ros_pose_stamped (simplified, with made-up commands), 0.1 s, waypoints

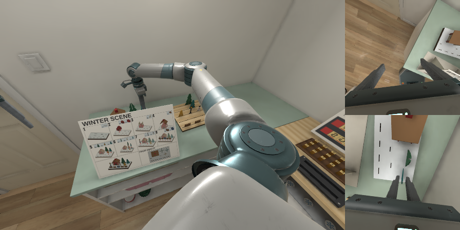R 706 -390 93, 0 0 -100, 94 -35 0, 22. L 684 160 308, -1 1 -100, 9 -100 -1, 128. Base. Head -47 44. Camera 113 -61 633, 49 -53 -70, -73 -68 0
right_pose: {position: {x: 0.7064, y: -0.3904, z: 0.0933}, orientation: {x: 0.821, y: 0.571, z: 0.002, w: 0.001}}
right_gripper: {position: 0.0224}
left_pose: {position: {x: 0.6840, y: 0.1599, z: 0.3081}, orientation: {x: -0.999, y: -0.044, z: 0.003, w: 0.003}}
left_gripper: {position: 0.1280}
base: {forward: 0.0000, left: 0.0000, turn_left: 0.000}
head: {pan: -0.822, tilt: 0.769}

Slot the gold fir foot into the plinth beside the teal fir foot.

right_pose: {position: {x: 0.7068, y: -0.3904, z: 0.1077}, orientation: {x: 0.821, y: 0.571, z: 0.001, w: 0.001}}
left_pose: {position: {x: 0.6836, y: 0.1599, z: 0.3085}, orientation: {x: -0.999, y: -0.038, z: 0.002, w: -0.001}}
base: {forward: 0.0000, left: -0.0004, turn_left: 0.000}
head: {pan: -0.819, tilt: 0.769}
